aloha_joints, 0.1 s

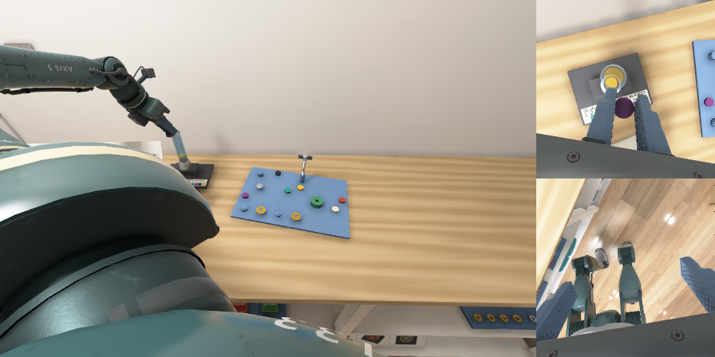R joints 136 46 -106 109 -55 97 -119, 372 -188 396, 0 0 -100, 0 -100 0, 110. L joints 47 120 -71 89 -58 44 -20, 285 697 218, 45 13 -88, 29 -96 1, 20. Torso joints 400. Base. Head 46 42. Camera 87 60 554, 52 54 -67, 72 -69 0
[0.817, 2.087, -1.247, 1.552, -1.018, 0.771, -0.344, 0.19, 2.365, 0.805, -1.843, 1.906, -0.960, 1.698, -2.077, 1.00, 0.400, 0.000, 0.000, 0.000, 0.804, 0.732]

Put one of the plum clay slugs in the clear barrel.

[0.824, 2.088, -1.254, 1.543, -1.014, 0.772, -0.359, 0.10, 2.365, 0.805, -1.843, 1.906, -0.961, 1.698, -2.077, 1.00, 0.400, 0.000, 0.000, 0.000, 0.803, 0.732]
